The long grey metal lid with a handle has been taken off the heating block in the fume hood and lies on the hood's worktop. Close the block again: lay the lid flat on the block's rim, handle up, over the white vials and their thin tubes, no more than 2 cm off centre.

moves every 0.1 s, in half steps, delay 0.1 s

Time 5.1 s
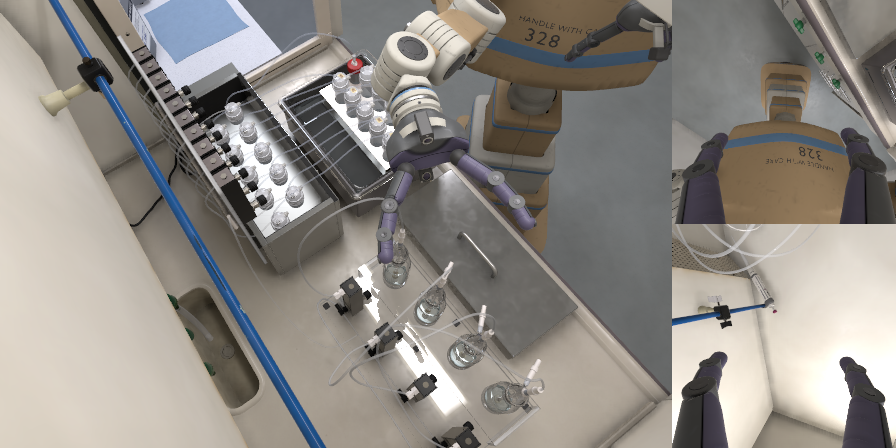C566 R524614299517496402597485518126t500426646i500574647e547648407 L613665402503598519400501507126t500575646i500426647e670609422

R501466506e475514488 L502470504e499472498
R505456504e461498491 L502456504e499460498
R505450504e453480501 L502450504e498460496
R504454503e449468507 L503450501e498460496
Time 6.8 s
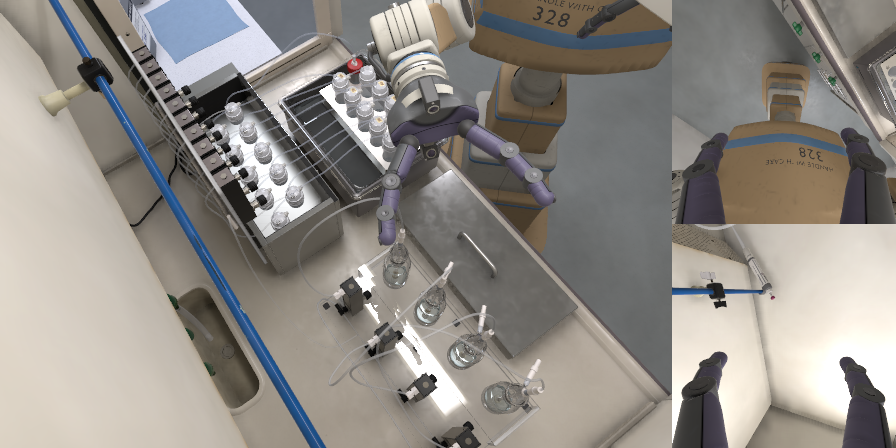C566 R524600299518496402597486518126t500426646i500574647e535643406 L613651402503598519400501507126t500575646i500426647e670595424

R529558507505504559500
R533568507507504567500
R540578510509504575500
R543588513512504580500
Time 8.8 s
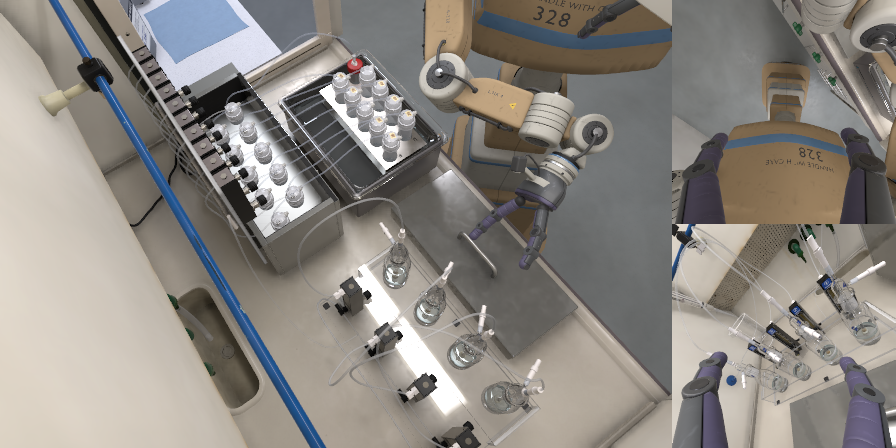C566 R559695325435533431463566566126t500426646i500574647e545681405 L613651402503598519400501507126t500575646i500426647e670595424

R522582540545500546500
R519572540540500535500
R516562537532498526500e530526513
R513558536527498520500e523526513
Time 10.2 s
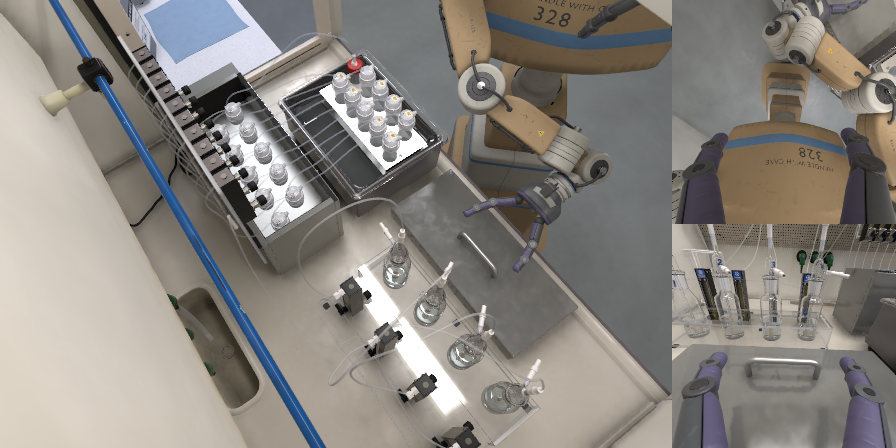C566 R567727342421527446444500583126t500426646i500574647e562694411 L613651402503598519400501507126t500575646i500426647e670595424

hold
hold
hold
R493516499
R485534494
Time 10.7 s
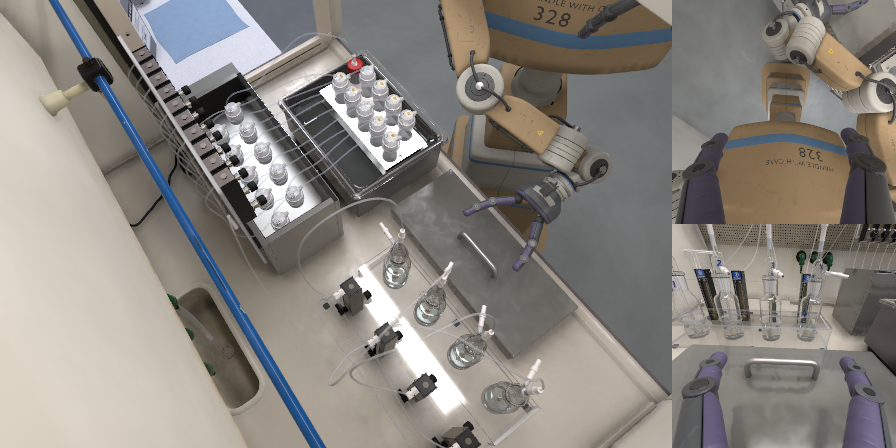C566 R567726342421527446443500582126t500426646i500574647e561694411 L613651402503598519400501507126t500575646i500426647e670595424

R482536492
R481530490502500499500
R481524490
R481518490
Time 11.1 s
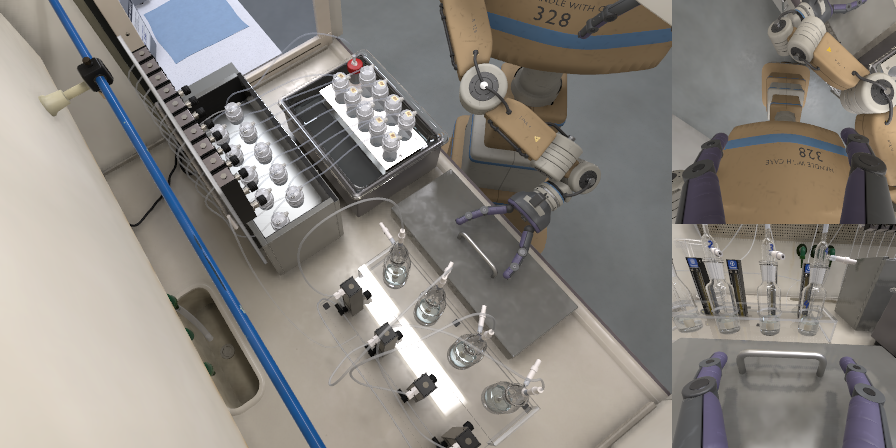C566 R563734340420527446444499583126t500426646i500574647e563694411 L613651402503598519400501507126t500575646i500426647e670595424

R482512492
R482510492
R485508492
R487504493
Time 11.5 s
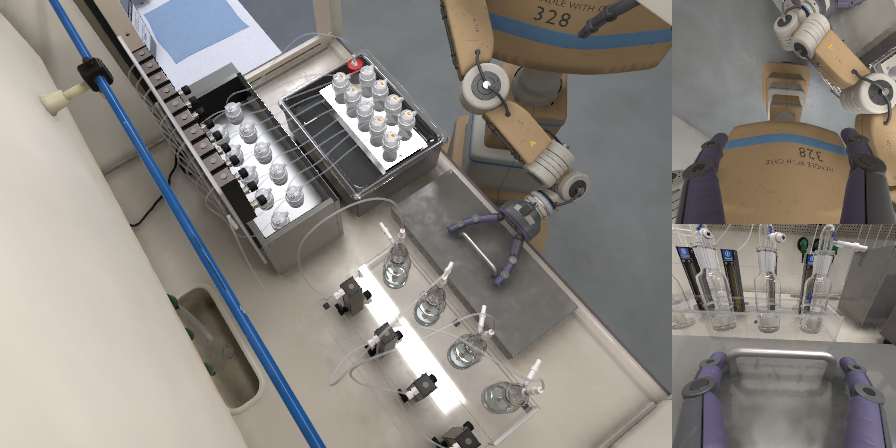C566 R559738337420528446444499583126t500426646i500574647e563694411 L613651402503598519400501507126t500575646i500426647e670595424

R492500498
hold
hold
hold
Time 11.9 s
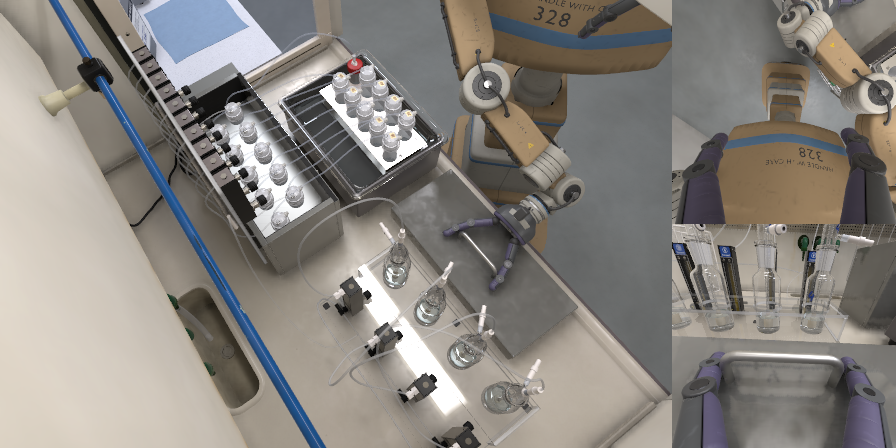C566 R557739336421528446444499583126t500426646i500574647e563694411 L613651402503598519400501507126t500575646i500426647e670595424

Rt500505500i500495500
hold
Rt500505500
R499496503t500504500i500496500
Ri500496500
Rt500498500i500496500
Ri500496500
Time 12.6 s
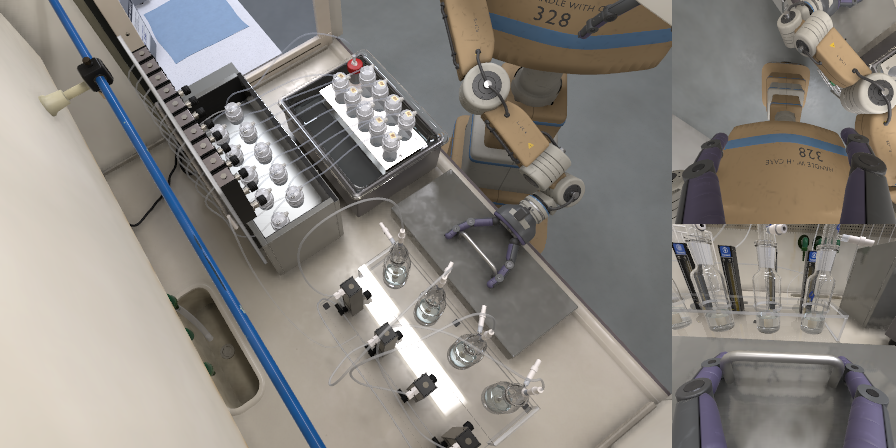C566 R557739336421528446444499583117t500432646i500566647e563694411 L613651402503598519400501507126t500575646i500426647e670595424

Rt500498500i500496500
Ri500496500
Ri500496500
Ri500496500
Ri500496500
Rt500510502i500490501
Rt500527503i500466499
Rt500543501i500445491
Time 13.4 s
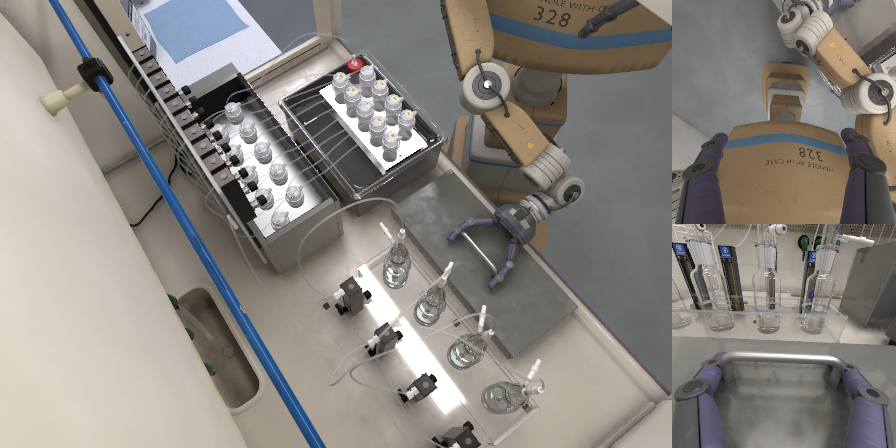C566 R557739336421528446444499583111t500430646i500558647e563694411 L613651402503598519400501507126t500575646i500426647e670595424

Rt500546499i500439486
R498496505
R498492505t500541499i500443488
R501486506i500444489
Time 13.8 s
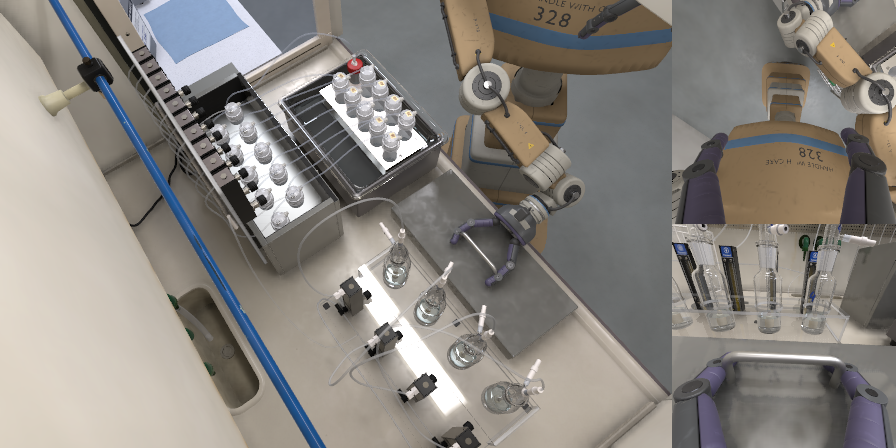C566 R557739335421528446443499582098t500438646i500552645e563694411 L613651402503598519400501507126t500575646i500426647e670595424

R502476508
R504466507499498498500
R508460507499496498500
R511458508500496500500
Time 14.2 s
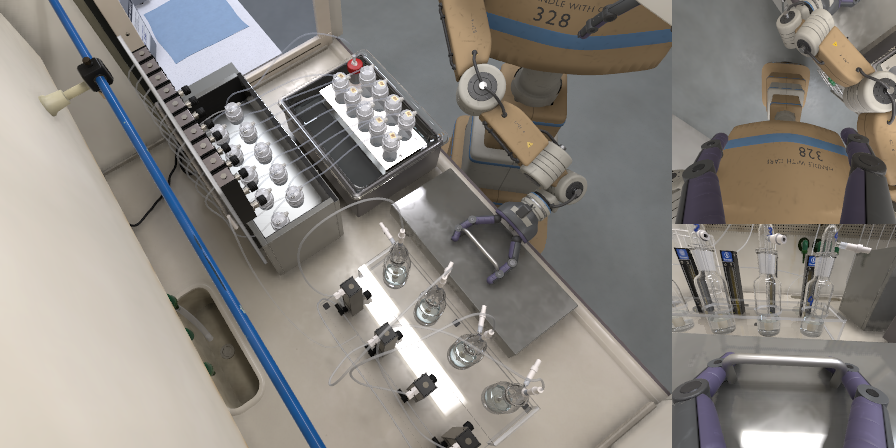C566 R558736336421528445443500582099t500438646i500553645e560693410 L613651402503598519400501507126t500575646i500426647e670595424

R514454508500496500500
R514458508
R509470509500498500500
R506480506
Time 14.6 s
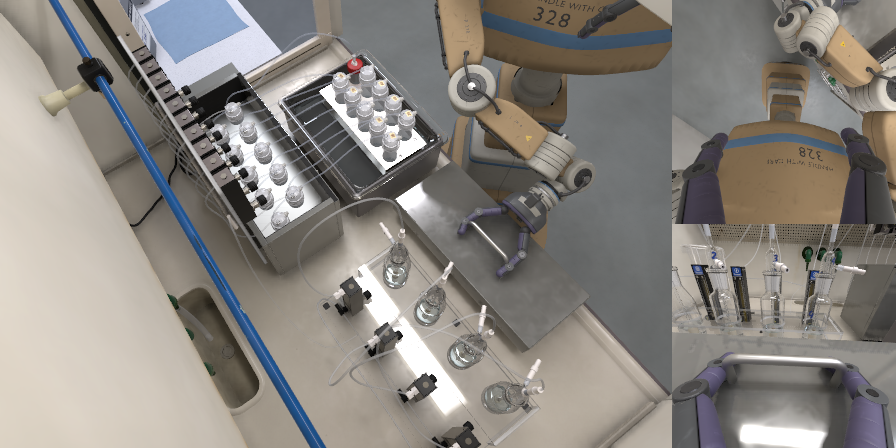C566 R560728337423528443440500580099t500438646i500553645e557693410 L613651402503598519400501507126t500575646i500426647e670595424

hold
hold
hold
R502490504 L500496504
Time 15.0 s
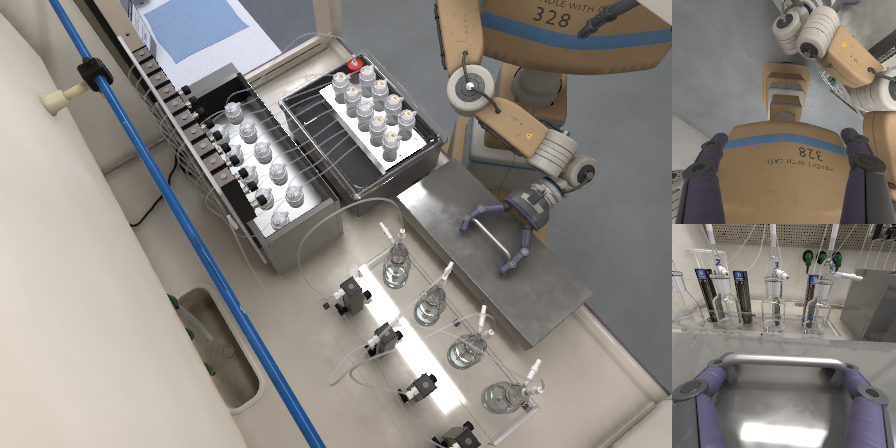C566 R561726337423527442440499580099t500438646i500553645e556693410 L613651402503598519400501507126t500575646i500426647e670595424

R502482504e504484498 L500486504e498490496
R502470504e506470499 L502474504e498478496
R500460504e511458499 L502464504e498466496
R500452504e511452499 L502456504e497462495
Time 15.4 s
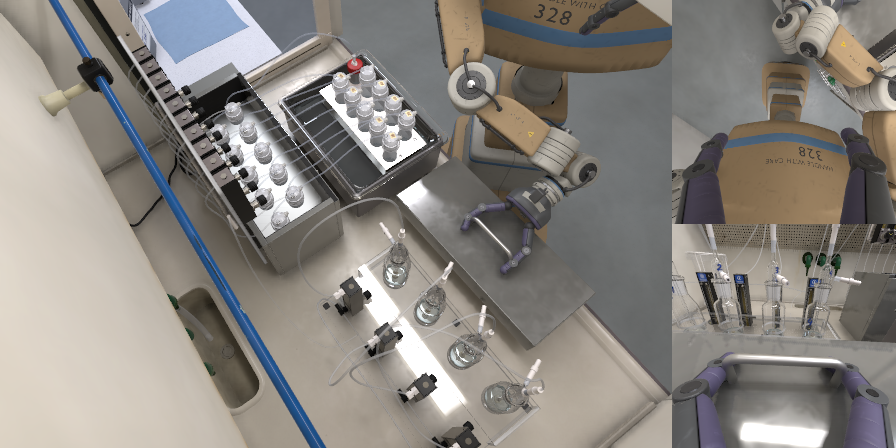C566 R561724337423527442440500580099t500438646i500553645e557690410 L613648402503598519400501507126t500575646i500426647e670593424

R499440503501500497500t500540500e508448498 L500444504e498460492
R502442504e506450499 L500448504e498462492
R502450504e508452498 L502454504e497462495
R502454504e508452498 L501458502e497462495
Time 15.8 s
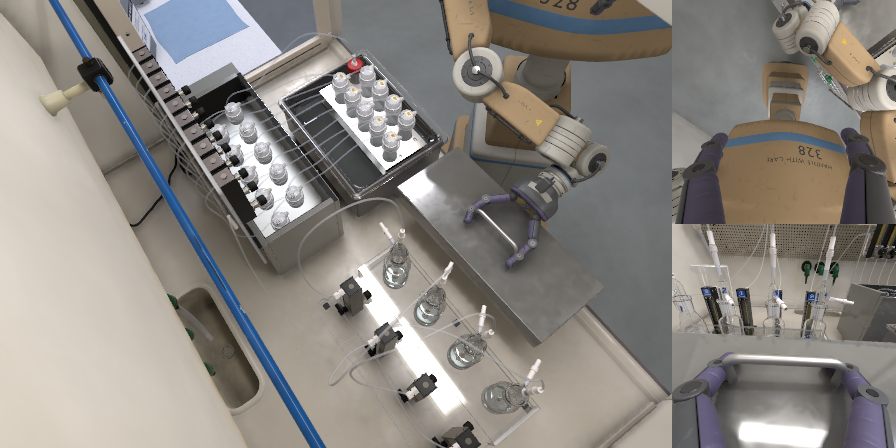C566 R561713337423528442440500580099t500438646i500553645e558680410 L613638402503598519400501507126t500575646i500426647e670584424

R500452504e506452499 L502456504e497462495
R500450504e506452499 L500456504e497462495
R500454504e506452499 L500458504e497462495
R502454504e508452498 L502460504e497462495
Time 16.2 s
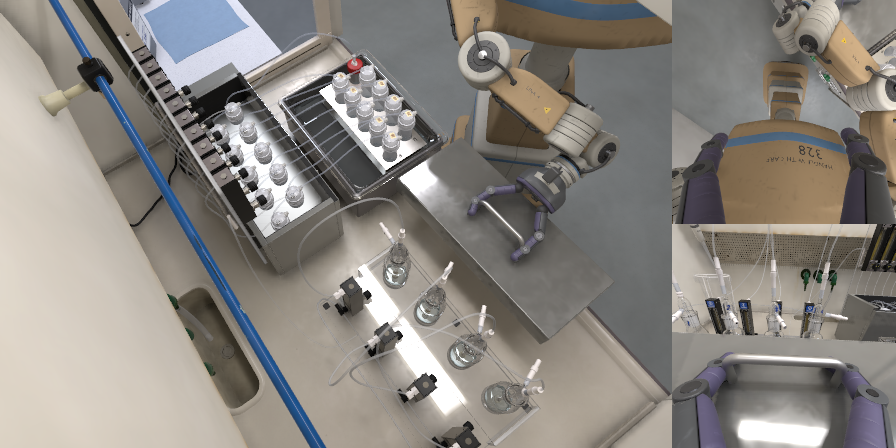C566 R561704337423528442440500580099t500438646i500553645e559671410 L613628402503598519400501507126t500575646i500426647e670574424

R502454504e506452499 L501460502e497462495
R500448504e506450499 L501454502e496460493
R500450504e506450499 L500454504e496462493
R500450504e508450498 L500454504e497462495
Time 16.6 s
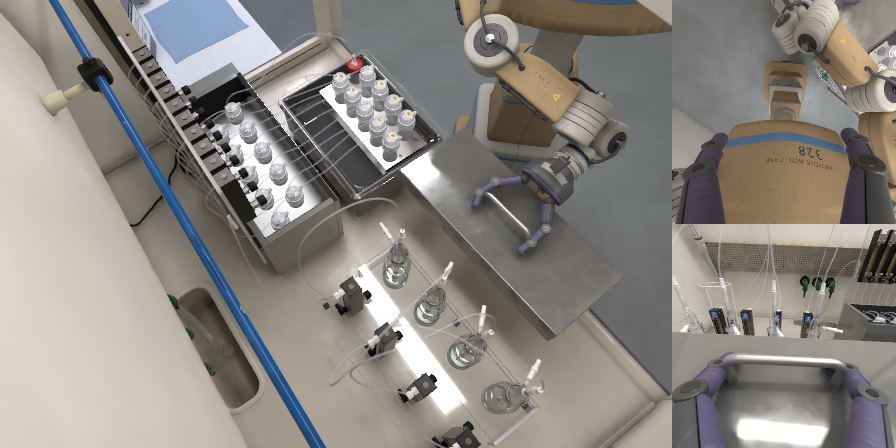C566 R561695337423528442440500580099t500438646i500553645e560661410 L613620402503598519400501507126t500575646i500426647e670565424

R502454504e508452498 L502460504e497464495
R500454504e508452498 L502460504e497462495
R500456504e508452498 L502462504e497462495
R500462504t500539500i500442490e511450499 L500468504e495462496
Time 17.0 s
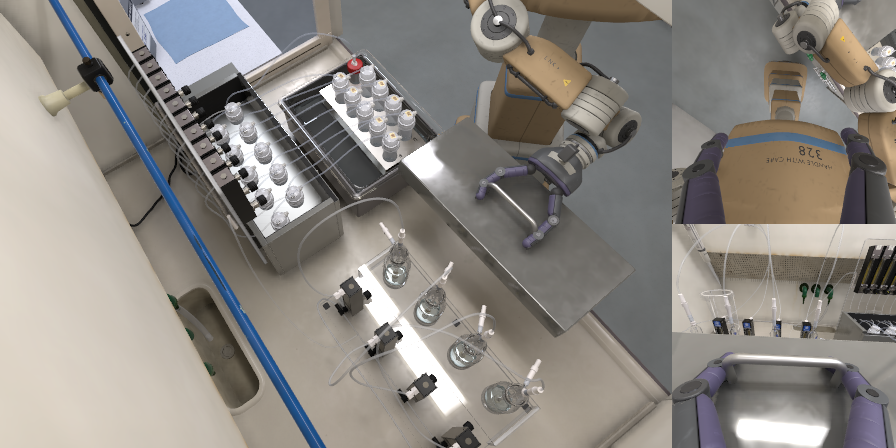C566 R561686337423528442440500580099t500438646i500553645e561652410 L613611402503598519400501507126t500575646i500426647e670557425

R500474504e512462498 L500480504e495472496
Le497490495
hold
hold
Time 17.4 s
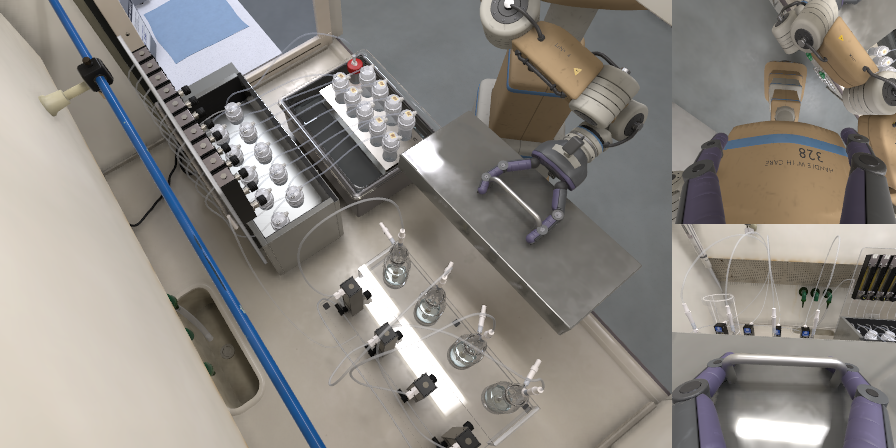C566 R561682337423528442440500580099t500438646i500553645e563645410 L613607402503598519400501507126t500575646i500426647e670550425

hold
hold
R487490509502498499500
R471488514502494499500
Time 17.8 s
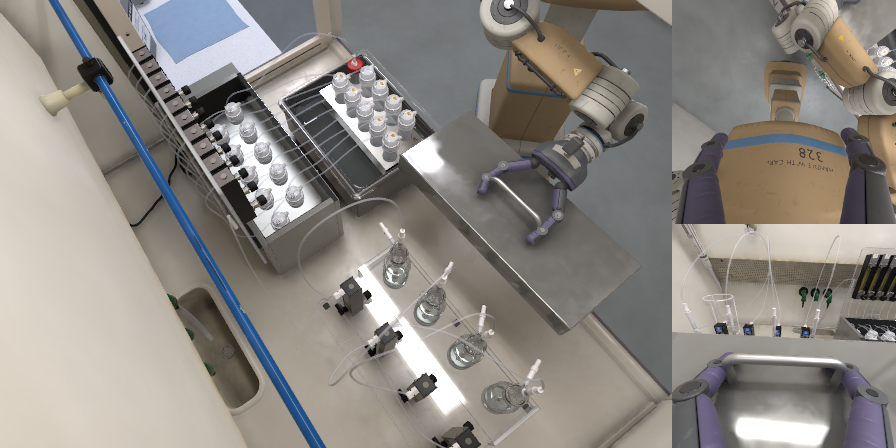C566 R561682337423528442440500580099t500438646i500553645e563645410 L613607402503598519400501507126t500575646i500426647e670550425

R458488518501492497500
R450488520501490497500e423536512
R444486523500488500500e409534520
R440484528500486500500e401530527
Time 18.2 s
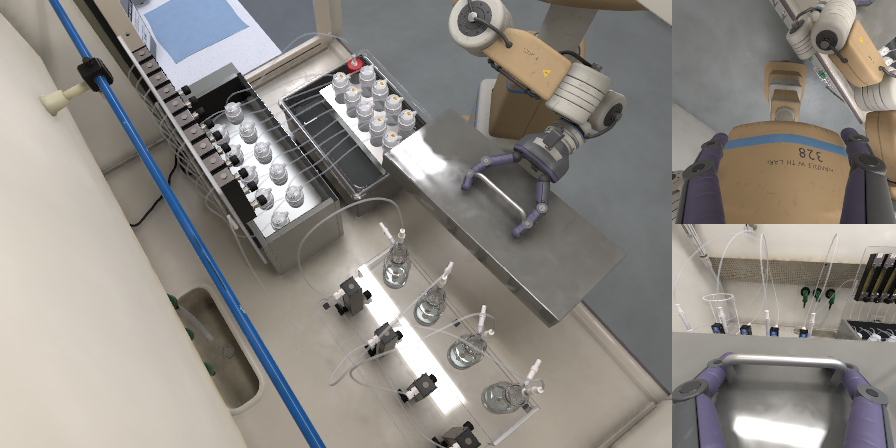C566 R553681339427529438435500576099t500438646i500553645e550652412 L613607402503598519400501507126t500575646i500426647e670550425

R438484532500482500500e396522534
R438486536502480499500e390510537
R448488538501478497500
R455490538501476497500 L504496503
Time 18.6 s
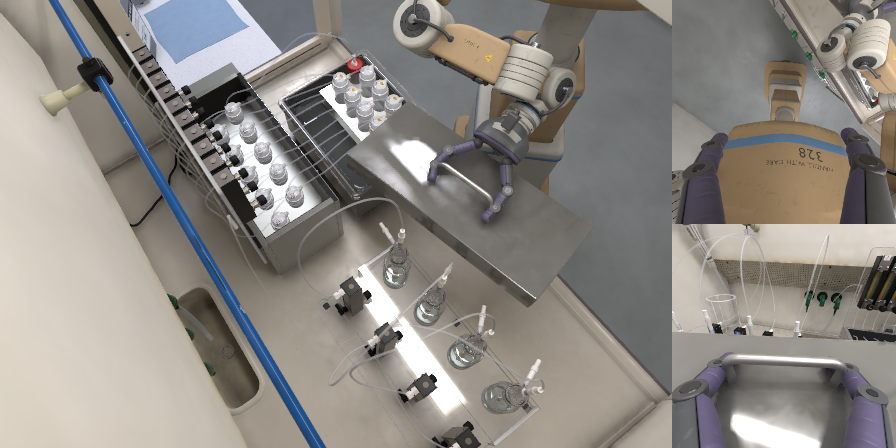C566 R540680345436529429426500567099t500438646i500553645e527658420 L613607402503598519400501507126t500575646i500426647e670550425

R465492537502476499500
R473492535504478498500e427468528
R473494538504478498500e423448526
R465496544504478498500e424434523
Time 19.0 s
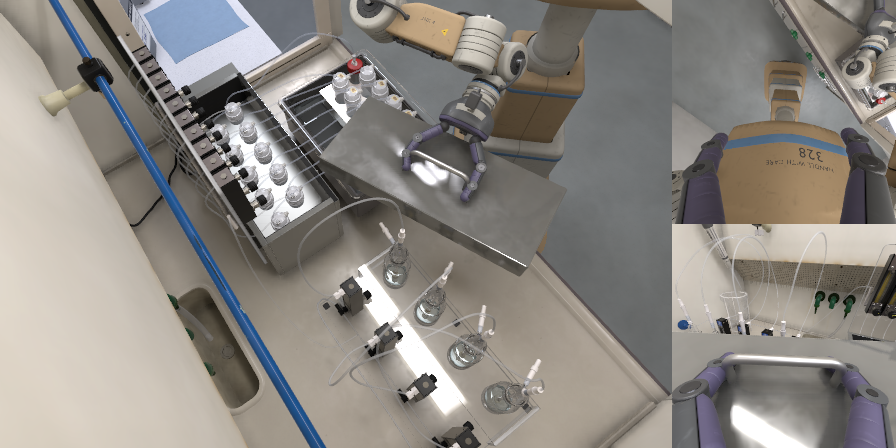C566 R531679353450530419415500553099t500438646i500553645e509655429 L612606402503598519400501507126t500575646i500426647e670550425

R451498556505482497500e427426528
R438496566505490497500e433424532
R429494566507502496500e442446548
R426490561507514496500e450474563
